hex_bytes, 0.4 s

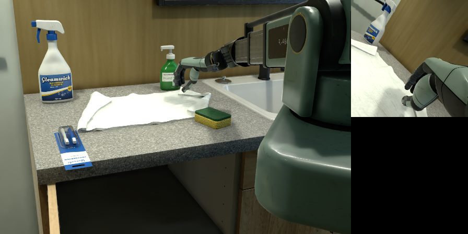R 26 362 1327, -35 90 27, -70 -44 56, 14, tips 15 32 124, 21 61 125, 4 62 125, -13 62 121. Camera 419, 1 34 94, 100 -2 0

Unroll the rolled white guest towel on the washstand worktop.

6B368C917800800800D91800800800800800800800800800800800800
